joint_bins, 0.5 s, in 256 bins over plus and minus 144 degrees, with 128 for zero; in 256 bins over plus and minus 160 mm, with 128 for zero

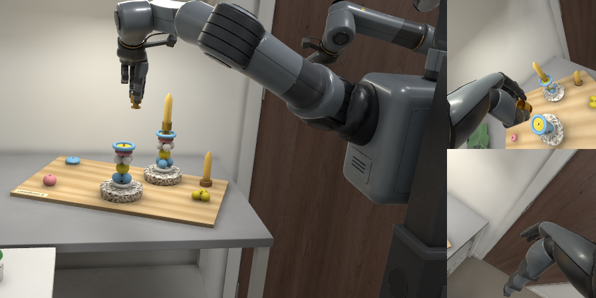R joints 100 38 -65 96 -110 93 -103, 498 86 1091, 0 0 -100, 100 0 0, 96, tips 17 -13 122, 29 106 123, 6 107 125, -18 107 121. L joints 69 136 -73 110 127 -52 -18, 410 573 1079, -1 -1 -100, -100 9 1, 20, tips 17 -30 123, 25 -66 125, 6 -66 124, -14 -43 56. Torso joints 607. Base. Camera -884 686 1382, 92 -25 -31, -22 -97 11

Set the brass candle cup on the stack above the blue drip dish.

128 128 128 128 128 128 128 255 128 128 128 128 128 128 128 128 128 128 128 128 129 124 118 123 134 133 112 13 128 128 128 128 128 128 128 128 128 128 128 128 128 128 128 128
